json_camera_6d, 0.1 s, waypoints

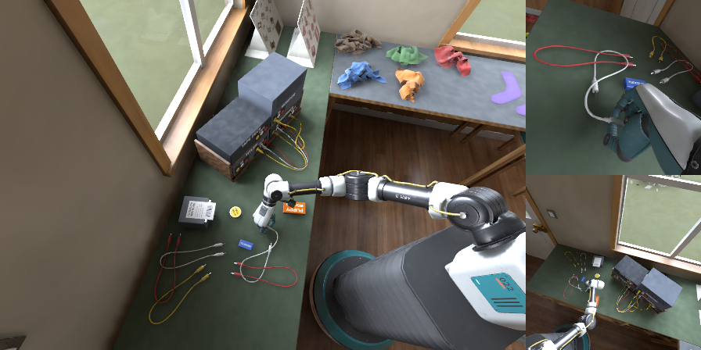R 26 237 1062, 20 64 74, -66 65 -38, 1, tips 18 35 106, 19 57 108, 6 45 62, -10 43 56, -22 42 51. Base. Camera 1054, 3 -48 -88
{"arm": {"position": [0.026, 0.237, 1.062], "rotation": [0.727, 0.412, -0.549, -0.657, 0.649, -0.384], "gripper": 0.001, "thumb": [0.018, 0.035, 0.106], "index": [0.019, 0.057, 0.108], "middle": [0.006, 0.045, 0.062], "ring": [-0.010, 0.043, 0.056], "little": [-0.022, 0.042, 0.051]}, "base": [0.000, 0.000, 0.000]}

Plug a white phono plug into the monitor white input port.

{"arm": {"position": [0.028, 0.238, 1.070], "rotation": [0.792, 0.342, -0.505, -0.570, 0.711, -0.411], "gripper": 0.000, "thumb": [0.018, 0.041, 0.102], "index": [0.020, 0.051, 0.104], "middle": [0.006, 0.044, 0.063], "ring": [-0.010, 0.041, 0.057], "little": [-0.021, 0.041, 0.052]}, "base": [0.000, 0.000, 0.000]}
